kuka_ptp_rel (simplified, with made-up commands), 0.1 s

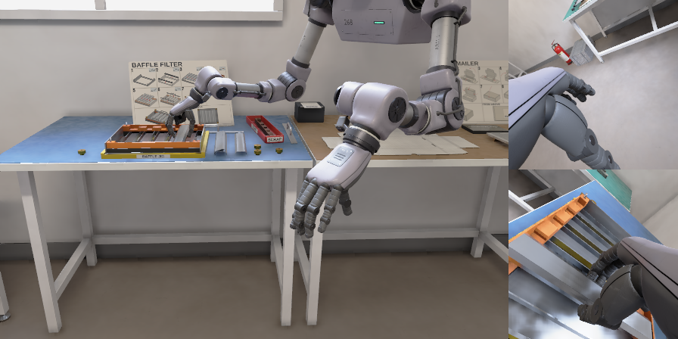R joints 3 19 95 -2 -67 34, 497 -440 827, 1 -3 -100, 87 -50 2, 36, tips 15 21 124, 23 72 125, 5 72 125, -12 43 56, -28 40 51. L joints 22 22 84 23 -70 -2, 594 425 885, 0 0 -100, -100 0 0, 96, tips 15 12 123, 26 -105 124, 5 -106 125, -16 -106 122, -40 -102 103. Torso joints 480. Base. Camera 1071 927 1225, -51 -79 -34, -84 54 1

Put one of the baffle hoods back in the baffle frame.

R: GRIP(21.5)
R: SET_thumb({thumb_x -0.5, thumb_y -5.5, thumb_z 1.0})
R: SET_index({index_x 0.0, index_y 2.5, index_z 0.5})
R: SET_middle({middle_x 0.0, middle_y 3.4, middle_z 0.7})
